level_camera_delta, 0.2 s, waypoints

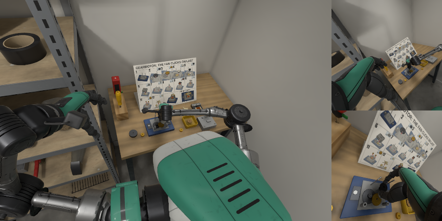R 57 766 570, 1 100 6, 5 -6 100, 51, tips 20 30 125, 23 67 127, 4 123 122, -14 121 116, -33 115 95. L -151 392 275, 33 92 21, 3 21 -98, 90, tips 15 6 124, 21 -99 125, 4 -100 125, -12 -100 122, -28 -100 105. Base. Camera 850, 8 77 63, 99 -11 0

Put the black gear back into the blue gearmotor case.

R500501500500500500485t500505499i500496499m500499500r500499500l500500501 L500500500500500500501t500499500m500500500r500500500l500500500 B500500500
